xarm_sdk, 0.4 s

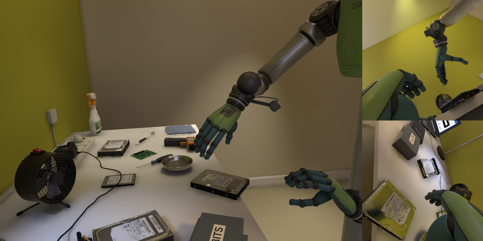R 589 -54 104, 21 -28 -94, 80 60 -1, 96, tips 15 -21 118, 21 115 119, 4 115 120, -13 116 116, -28 113 96. L 450 114 26, 87 -43 -21, -20 9 -98, 50, tips 15 -14 124, 21 -79 125, 4 -79 125, -12 -80 122, -27 -82 109. Camera 878 607 373, -25 -94 -24, -96 27 -4
right.set_servo_cartesian([589.0, -54.4, 104.4, -179.6, 20.5, 127.0])
right.set_gripper_position(850)
right.move_thumb(15.1, -21.1, 118.0)
right.move_index(21.2, 114.7, 119.1)
right.move_middle(3.9, 114.9, 120.1)
right.move_ring(-12.7, 116.1, 116.4)
right.move_little(-28.5, 112.6, 96.3)
left.set_servo_cartesian([450.1, 114.3, 26.3, -102.3, -0.6, -116.3])
left.set_gripper_position(444)
left.move_thumb(14.9, -14.0, 124.2)
left.move_index(20.8, -79.1, 125.1)
left.move_middle(3.5, -79.2, 125.4)
left.move_ring(-12.2, -79.9, 121.8)
left.move_little(-27.5, -82.2, 109.4)

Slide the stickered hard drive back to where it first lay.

right.set_servo_cartesian([576.3, -3.4, 73.3, -179.5, 20.4, 130.4])
right.move_thumb(15.1, -20.8, 117.6)
right.move_index(21.2, 114.8, 119.1)
right.move_middle(3.9, 114.8, 120.2)
right.move_ring(-12.8, 116.9, 115.9)
right.move_little(-28.5, 112.7, 96.6)
left.set_servo_cartesian([442.7, 129.6, 28.4, -102.2, -0.6, -116.3])
left.set_gripper_position(441)
left.move_thumb(15.4, -13.6, 123.7)
left.move_middle(3.3, -79.0, 124.9)
left.move_ring(-12.5, -79.4, 121.9)
left.move_little(-27.8, -81.5, 109.3)
